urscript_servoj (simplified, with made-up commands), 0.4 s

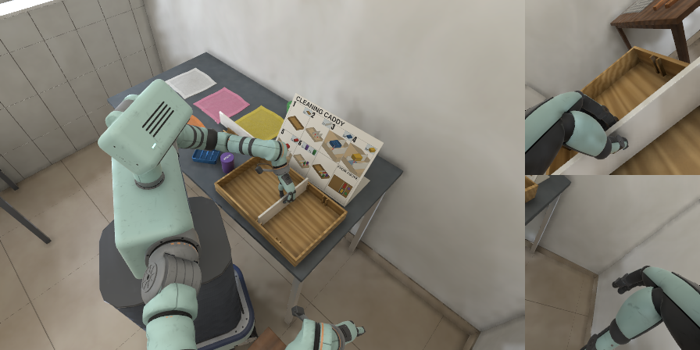R joints -41 93 33 126 81 -53 52, 365 -426 1002, 0 0 -100, 100 0 0, 81, tips 13 -10 103, 18 89 104, 3 90 105. L joints 33 35 -33 102 90 -84 7, 428 86 869, -15 -8 -99, -43 90 -1, 2, tips 13 -30 105, 18 -44 104, 3 -45 104. Torso joints 288. Base. Camera 133 -517 1858, 20 59 -78, 95 -32 0
right: servoj([-0.7127, 1.6295, 0.5772, 2.2046, 1.4202, -0.9311, 0.9156])
right: rq_move(0)
right: set_thumb([0.013, -0.010, 0.103])
right: set_index([0.018, 0.089, 0.104])
right: set_middle([0.003, 0.090, 0.105])
left: servoj([0.5736, 0.6034, -0.5777, 1.7824, 1.5681, -1.4591, 0.1156])
left: rq_move(248)
left: set_thumb([0.013, -0.030, 0.105])
left: set_index([0.018, -0.044, 0.104])
left: set_middle([0.003, -0.045, 0.104])
set_torso([0.288])
set_base([0.000, 0.000, 0.0000])

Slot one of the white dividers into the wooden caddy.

left: servoj([0.5683, 0.6001, -0.5787, 1.7750, 1.5623, -1.4527, 0.1042])
left: rq_move(255)
left: set_thumb([0.016, -0.059, 0.091])
left: set_index([0.016, -0.028, 0.096])
left: set_middle([0.004, -0.036, 0.099])
set_base([0.000, 0.000, -0.0001])
